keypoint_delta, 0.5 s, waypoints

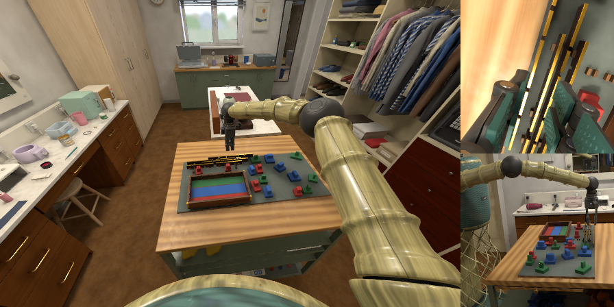R -4 595 796, 0 100 -1, 13 -1 -99, 28. Base. Camera 720, 0 64 77, 100 0 0

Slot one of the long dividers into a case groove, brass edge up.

R501526502500500502501501502 B500500500
